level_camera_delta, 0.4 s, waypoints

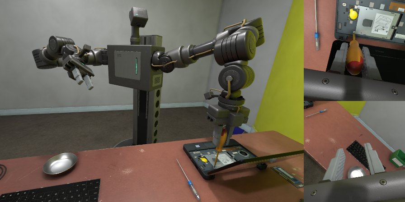R -243 115 513, 54 46 -71, -43 -57 -70, 36. L 240 258 393, 0 100 0, 98 0 18, 25. Camera 389, 2 32 95, 100 -5 0

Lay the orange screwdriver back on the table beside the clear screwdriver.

R500500500500500500500 L500479500500534500475
